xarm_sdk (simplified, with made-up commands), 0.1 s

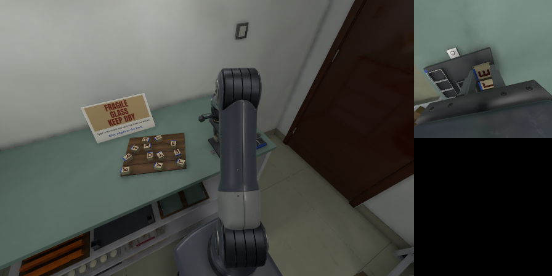R 527 -202 891, 0 0 -100, 100 -1 0, 34. Base. Head -26 47. Camera 10 118 1522, 61 -31 -73, -45 -90 0
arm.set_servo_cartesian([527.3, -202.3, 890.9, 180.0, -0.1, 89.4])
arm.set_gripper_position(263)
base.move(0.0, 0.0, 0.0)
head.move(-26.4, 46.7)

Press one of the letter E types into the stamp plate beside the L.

arm.set_servo_cartesian([526.0, -201.4, 888.4, 179.7, -0.3, 89.4])
arm.set_gripper_position(186)
head.move(-26.3, 46.7)
